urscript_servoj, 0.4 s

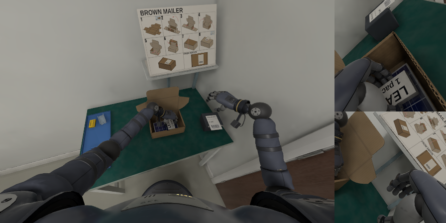R joints 6 30 6 114 61 -60 -38, 543 -256 996, 46 16 -87, 63 63 45, 50, tips 15 14 125, 21 79 126, 4 79 125, -12 80 122, -28 82 109. L joints 36 5 -42 61 57 -60 -54, 552 -25 778, 1 -3 -100, -23 97 -3, 45, tips 15 -14 124, 21 -73 125, 4 -73 125, -12 -73 122, -27 -69 109. Torso joints 765. Base. Head 0 52. Camera 124 0 1469, 62 0 -79, 0 -100 0
servoj([0.1057, 0.5267, 0.1006, 1.9887, 1.0633, -1.0457, -0.6664]) # right
rq_move(122) # right
set_thumb([0.015, 0.014, 0.125]) # right
set_index([0.021, 0.079, 0.126]) # right
set_middle([0.004, 0.079, 0.125]) # right
set_ring([-0.012, 0.080, 0.122]) # right
set_little([-0.028, 0.082, 0.109]) # right
servoj([0.6254, 0.0939, -0.7307, 1.0580, 0.9908, -1.0504, -0.9379]) # left
rq_move(136) # left
set_thumb([0.015, -0.014, 0.124]) # left
set_index([0.021, -0.073, 0.125]) # left
set_middle([0.004, -0.073, 0.125]) # left
set_ring([-0.012, -0.073, 0.122]) # left
set_little([-0.027, -0.069, 0.109]) # left
set_torso([0.765])
set_base([0.000, 0.000, 0.0000])
set_head([0.0005, 0.9076])

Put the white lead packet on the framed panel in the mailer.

servoj([0.1077, 0.5264, 0.0994, 1.9869, 1.0628, -1.0462, -0.6660]) # right
set_index([0.021, 0.080, 0.126]) # right
servoj([0.6222, 0.0957, -0.7296, 1.0533, 0.9940, -1.0467, -0.9457]) # left
rq_move(139) # left
set_thumb([0.015, -0.013, 0.124]) # left
set_index([0.021, -0.074, 0.126]) # left
set_middle([0.004, -0.074, 0.125]) # left
set_ring([-0.012, -0.075, 0.122]) # left
set_little([-0.027, -0.070, 0.109]) # left
set_base([0.000, 0.000, -0.0001])
set_head([0.0011, 0.9055])
